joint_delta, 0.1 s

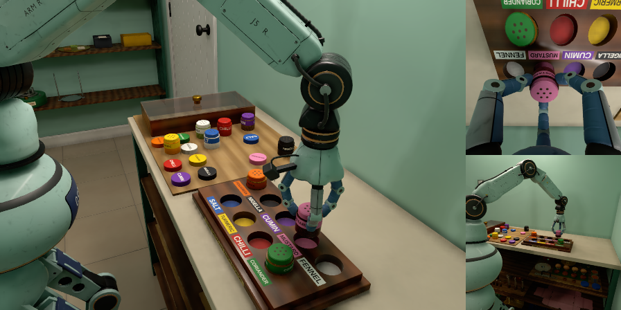R joints 36 45 77 6 52 -100, 473 -357 94, 1 0 -100, 49 87 0, 41, tips 0 -27 146, 25 15 145, -25 15 145. Torso joints 281. Base. Camera 136 -768 494, 36 81 -47, 91 -40 0

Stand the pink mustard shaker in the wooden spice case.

R499516503502480499486t500519491i474487487m526486487
